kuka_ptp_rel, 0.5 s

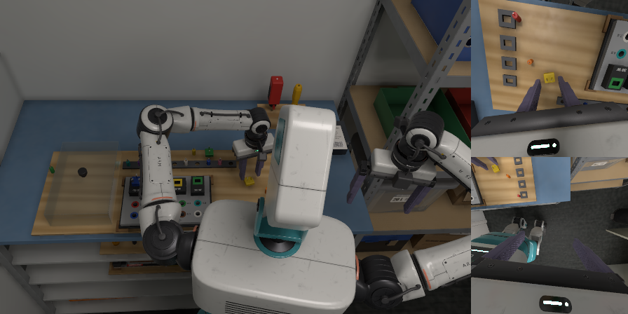R joints 153 57 -98 119 -36 112 -110, 240 -240 1213, 0 0 -100, 0 -100 0, 128. L joints 104 23 -108 93 103 -77 95, 473 85 926, 0 0 -100, -48 88 0, 46. Torso joints 358. Base. Camera -352 70 2030, 62 5 -78, 16 -98 7

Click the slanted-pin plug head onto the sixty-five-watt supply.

L: PTP_REL {A1 -3.20, A2 -0.45, A3 -1.34, A4 -0.35, A5 -2.89, A6 2.62, A7 0.54}
